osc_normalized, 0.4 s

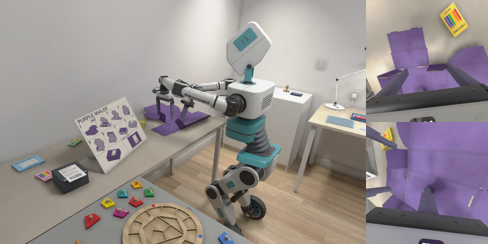R 531 53 16, 2 51 -86, -1 -86 -51, 0. L 588 172 70, -6 1 -100, 100 -8 -6, 128. Base. Camera -493 1387 734, 55 -73 -40, -79 -62 4

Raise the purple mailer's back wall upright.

[0.000, 0.000, 0.000, 0.000, 0.000, 0.000, 1.00, -0.247, 0.018, 0.150, 0.015, 0.176, -0.003, -1.00, 0.000, 0.000, 0.000]
